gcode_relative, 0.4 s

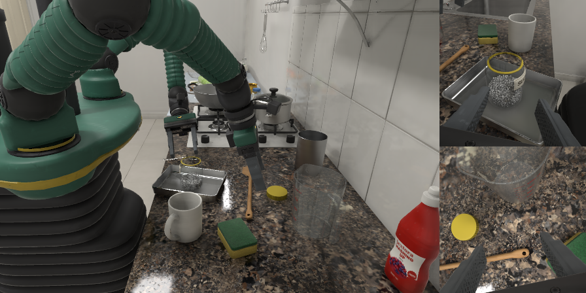R 523 -130 130, 32 2 -95, -13 -99 -6, 76. L 319 110 86, 12 -86 -49, -99 -5 -16, 65. Base. Camera 391 -767 496, 5 91 -41, 100 -5 1

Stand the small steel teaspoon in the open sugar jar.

T1 G91 G1 X-25.7 Y-32.7 Z23.3 A0.4 B-5.4 C0.1 S76.0
T2 G91 G1 X-7.7 Y16.4 Z0.9 A10.7 B-5.1 C-12.1 S34.0
